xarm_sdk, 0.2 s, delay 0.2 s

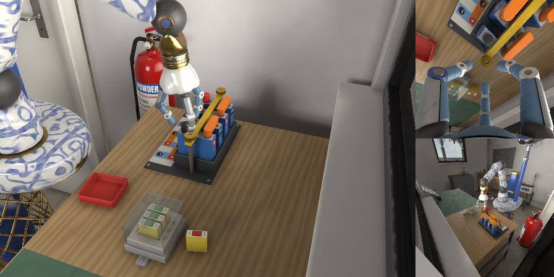R 527 97 184, 10 2 -99, 98 16 10, 51, tips 0 -34 147, 28 17 146, -28 18 147. Base. Camera 825 -586 692, -26 75 -61, 94 33 0
arm.set_servo_cartesian([527.2, 97.1, 183.6, 174.1, -0.2, 99.3])
arm.set_gripper_position(304)
arm.move_thumb(0.0, -34.2, 146.8)
arm.move_index(28.1, 16.7, 146.5)
arm.move_middle(-28.4, 17.6, 146.6)
base.move(0.0, 0.0, 0.0)

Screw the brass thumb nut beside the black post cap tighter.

arm.set_servo_cartesian([499.6, 72.3, 260.3, 158.1, -3.3, 90.4])
arm.set_gripper_position(356)
arm.move_thumb(0.0, -37.8, 146.7)
arm.move_index(32.5, 19.4, 146.9)
arm.move_middle(-32.5, 19.5, 146.8)
base.move(0.0, 0.1, 0.0)
